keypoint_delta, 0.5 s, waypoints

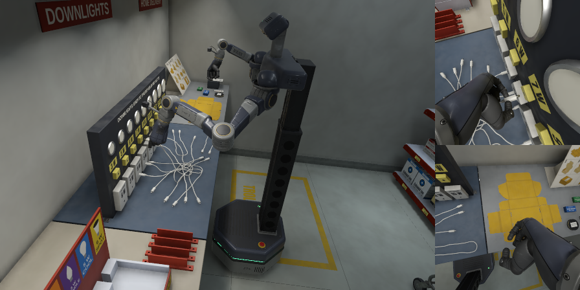R 21 548 1791, 23 82 -53, -65 53 55, 10, tips 17 29 106, 18 65 108, 6 43 75, -10 41 66, -21 39 59. L -274 675 1141, -40 76 51, 5 -53 84, 1, tips 17 -35 106, 19 -56 108, 7 -45 62, -10 -43 56, -22 -42 51. Base. Camera 850, 4 50 86, 100 -8 0

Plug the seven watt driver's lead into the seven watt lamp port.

R500500500497502502503497498t500500500i499500500m500500500r499500500l500500500 L486498500501504495501499503t502486493i503513492m500501501r500500500l501500500 B500500500
